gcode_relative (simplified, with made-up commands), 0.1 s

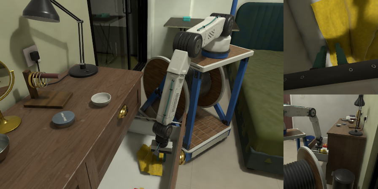R 430 -609 22, 1 1 -100, -70 -71 -2, 24. Camera 1008 -1122 912, -71 47 -52, 56 83 0

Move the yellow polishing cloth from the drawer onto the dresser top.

G91 G1 X-0.1 Y0.2 Z-3.2
